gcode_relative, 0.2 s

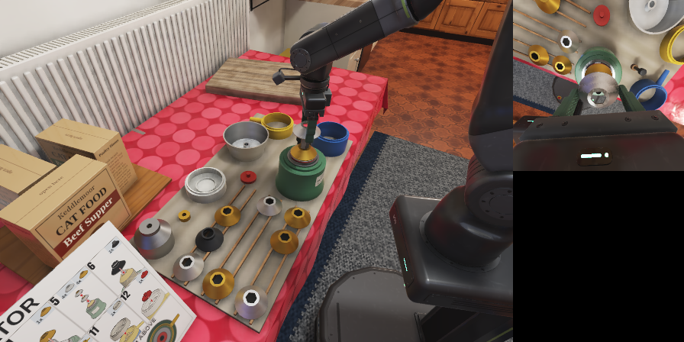R 421 -226 230, 0 0 -100, 16 -99 0, 75. Base. Camera 458 432 687, 11 -71 -69, -99 -15 0

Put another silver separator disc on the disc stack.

G91 G1 X-0.1 Y-0.1 Z-21.8 A0.0 B0.0 C0.0 S65.1
